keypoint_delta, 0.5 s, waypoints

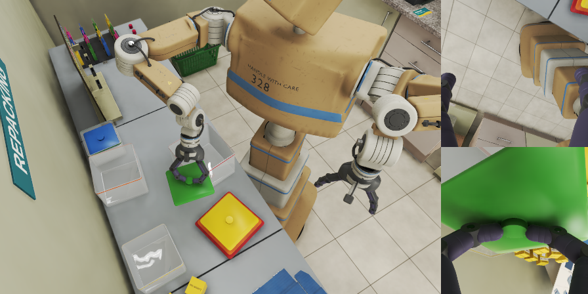R -138 929 479, -9 88 -47, 98 0 -20, 21, tips 0 -19 130, 0 19 130. L 302 773 348, 0 100 0, -85 0 53, 126, tips 0 75 146, 0 -74 147. Base. Camera 1925, -3 83 55, 100 4 0

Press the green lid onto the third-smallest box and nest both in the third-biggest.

R418504559480501523445501511t500511494i500482490 L500500500 B500500500
